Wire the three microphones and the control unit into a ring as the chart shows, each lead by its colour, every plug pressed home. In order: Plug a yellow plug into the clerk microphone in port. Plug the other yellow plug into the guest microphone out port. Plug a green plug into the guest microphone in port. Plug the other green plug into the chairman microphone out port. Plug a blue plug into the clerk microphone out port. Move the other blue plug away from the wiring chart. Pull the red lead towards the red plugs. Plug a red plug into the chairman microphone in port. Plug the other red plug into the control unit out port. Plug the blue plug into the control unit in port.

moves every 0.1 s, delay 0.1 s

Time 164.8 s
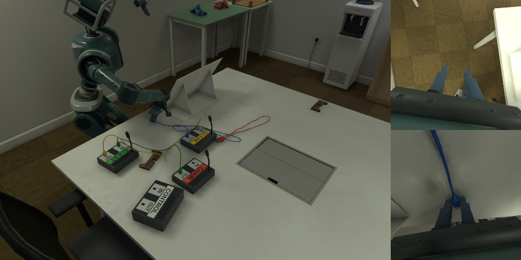C536 R434743607463591521450500413023e423658536 L413637793537591520547500412035e326621772

hold
hold
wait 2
R500485500
R499468500
R500451500e491480490
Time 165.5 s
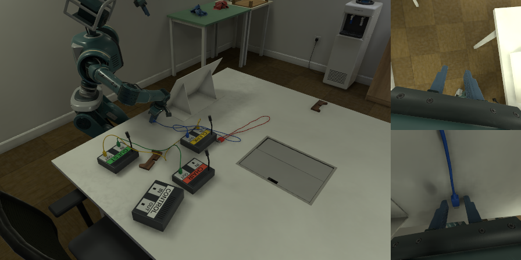C536 R434740607463591521450500413034e422656535 L413637793537591520547500412035e326621772

R499442499e489478491
R500437500e488478490
R499435500e489480492
R499435500e493481497
R499435500e495481499
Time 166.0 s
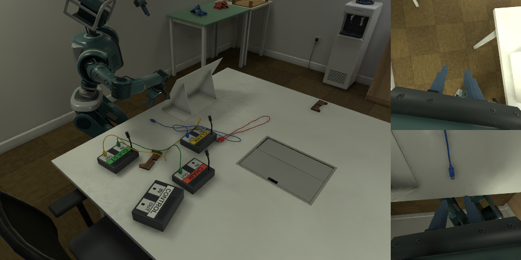C536 R435712607464591521450500413034e417647531 L413637793537591520547500412035e326621772

R499435500e496480500
R499440500500499500500
R500461500
R500485500
hold
